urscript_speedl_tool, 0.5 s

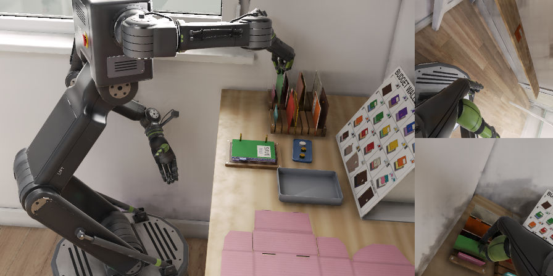R 287 706 1680, 2 98 18, 99 0 -15, 0, tips 15 40 124, 17 52 125, 7 44 66, -9 40 59, -21 40 54. L -112 1008 1491, 2 8 -100, -54 -84 -7, 96, tips 15 12 123, 21 -106 124, 4 -106 125, -13 -107 122, -28 -104 102. Base. Camera 1616, 2 51 86, 100 -3 0

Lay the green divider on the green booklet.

speedl(in_tool([-0.026, -0.007, -0.171, 0.09, -0.01, 0.15]), a=5) # right
rq_move(255) # right
set_thumb([0.000, 0.002, -0.001]) # right
set_index([0.000, 0.000, 0.000]) # right
set_middle([0.000, 0.002, -0.007]) # right
set_ring([-0.002, 0.002, -0.001]) # right
set_little([-0.001, 0.003, -0.004]) # right
speedl(in_tool([0.000, 0.000, 0.000, 0.00, 0.00, 0.00]), a=5) # left
rq_move(0) # left
set_thumb([0.000, 0.000, 0.000]) # left
set_index([0.000, 0.000, 0.000]) # left
set_middle([0.000, 0.000, 0.000]) # left
set_ring([0.000, 0.000, 0.000]) # left
set_little([0.000, 0.000, 0.000]) # left
set_base([0.000, 0.000, 0.000])
